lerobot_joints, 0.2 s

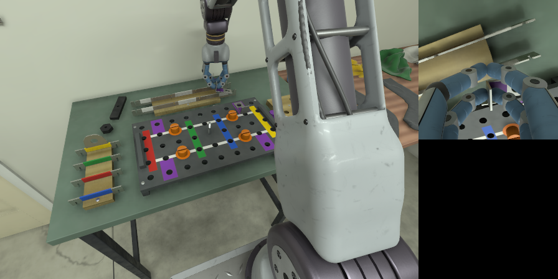R joints 7 38 86 -2 56 102, 918 -89 58, 1 -3 -100, -32 -95 3, 0, tips 19 -8 146, 18 5 146, -18 8 147, -18 -7 147. Torso joints 373. Camera 300 163 461, 64 -23 -73, -34 -94 0
{"j1.pos": 7.5, "j2.pos": 37.5, "j3.pos": 85.9, "j4.pos": -2.0, "j5.pos": 55.9, "j6.pos": 102.0, "grip.pos": 0, "thumb_x.pos": 18.8, "thumb_y.pos": -7.7, "thumb_z.pos": 146.2, "index_x.pos": 18.4, "index_y.pos": 5.3, "index_z.pos": 146.3, "middle_x.pos": -18.4, "middle_y.pos": 8.2, "middle_z.pos": 146.9, "ring_x.pos": -18.4, "ring_y.pos": -7.4, "ring_z.pos": 146.6, "t1.pos": 372.7}

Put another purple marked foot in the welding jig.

{"j1.pos": 4.4, "j2.pos": 34.0, "j3.pos": 91.7, "j4.pos": 0.2, "j5.pos": 54.0, "j6.pos": 86.0, "grip.pos": 0, "thumb_x.pos": 18.8, "thumb_y.pos": -5.3, "thumb_z.pos": 145.2, "index_x.pos": 18.4, "index_y.pos": 1.9, "index_z.pos": 145.0, "middle_x.pos": -18.4, "middle_y.pos": 2.6, "middle_z.pos": 144.7, "ring_x.pos": -18.4, "ring_y.pos": -2.3, "ring_z.pos": 144.7, "t1.pos": 372.8}
